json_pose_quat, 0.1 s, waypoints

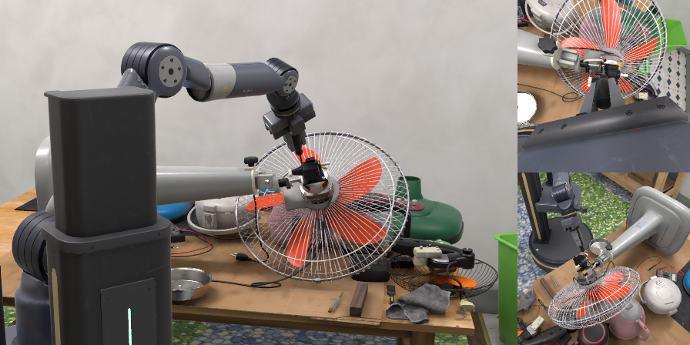R 242 -666 364, 38 -54 -75, -27 -84 47, 21. Camera -1120 415 683, 79 -57 -22, -58 -82 1
{"arm": {"position": [0.242, -0.666, 0.364], "rotation": [0.270, 0.933, -0.081, 0.225], "gripper": 0.021}}

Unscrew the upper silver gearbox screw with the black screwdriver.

{"arm": {"position": [0.247, -0.672, 0.348], "rotation": [0.283, 0.938, 0.009, 0.199], "gripper": 0.000}}
